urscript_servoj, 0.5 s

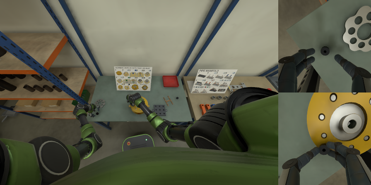R joints -25 4 78 11 -44 162, 500 -5 905, 0 0 -100, -79 -62 1, 17, tips 0 -21 143, 12 13 146, -12 13 146. L joints 30 7 70 39 -70 94, 480 380 871, -3 3 -100, 71 -70 -5, 48, tips 0 33 145, 12 -32 146, -12 -32 146. Torso joints 839. Base. Head -11 60. Camera 99 -11 1827, 49 -9 -87, -19 -98 0
servoj([-0.4444, 0.0782, 1.3673, 0.1992, -0.7724, 2.8258]) # right
rq_move(222) # right
set_thumb([0.000, -0.021, 0.143]) # right
set_index([0.012, 0.013, 0.146]) # right
set_middle([-0.012, 0.013, 0.146]) # right
servoj([0.5165, 0.1245, 1.2158, 0.6721, -1.2244, 1.6447]) # left
rq_move(158) # left
set_thumb([0.000, 0.033, 0.145]) # left
set_index([0.012, -0.032, 0.146]) # left
set_middle([-0.012, -0.032, 0.146]) # left
set_torso([0.839])
set_base([0.000, 0.000, 0.0000])
set_head([-0.1862, 1.0496])

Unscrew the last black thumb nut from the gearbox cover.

servoj([-0.3670, 0.1262, 1.3114, 0.5784, -0.9884, 2.1420]) # right
rq_move(251) # right
set_thumb([0.000, 0.009, 0.128]) # right
set_index([0.012, -0.014, 0.132]) # right
set_middle([-0.012, -0.013, 0.133]) # right
rq_move(157) # left
set_thumb([0.000, 0.034, 0.145]) # left
set_base([0.000, 0.000, 0.0002])
